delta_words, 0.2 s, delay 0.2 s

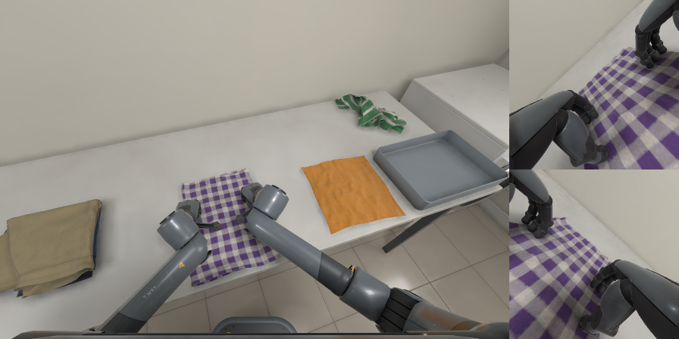R -13 687 379, 0 100 1, -39 -1 92, 52, tips 16 12 123, 27 81 125, 6 81 125, -16 81 121. L -193 686 321, -2 100 1, 22 1 -97, 51, tips 17 -13 123, 27 -81 124, 6 -81 125, -16 -81 121. Base. Head 0 52. Camera 1504, 0 78 62, 100 0 0

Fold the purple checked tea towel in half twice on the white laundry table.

R down 5 near 1 tipaway 0 close 1t501500501i500499500m500501500r500500500 L right 1 down 5 open 1t500500500i500501500m500500500r500501500 B500500500 E499500
